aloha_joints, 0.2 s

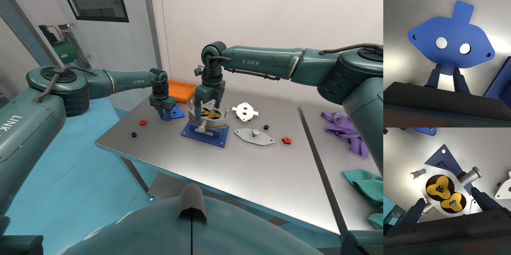R joints 101 18 -99 76 -79 87 13, 527 -67 116, 0 0 -100, 69 -72 0, 110. L joints 95 12 -118 49 -68 73 12, 614 135 12, 1 0 -100, -35 -94 -1, 29. Torso joints 366. Base. Head 0 45. Camera 111 0 437, 71 0 -70, 0 -100 0
[1.657, 0.203, -2.058, 0.848, -1.194, 1.278, 0.209, 0.27, 1.763, 0.315, -1.730, 1.325, -1.372, 1.522, 0.225, 1.00, 0.366, 0.000, 0.000, 0.000, 0.001, 0.780]

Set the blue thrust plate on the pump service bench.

[1.657, 0.204, -2.058, 0.851, -1.194, 1.275, 0.211, 0.00, 1.745, 0.316, -1.764, 1.339, -1.382, 1.477, 0.232, 1.00, 0.367, 0.000, 0.000, 0.000, 0.001, 0.780]
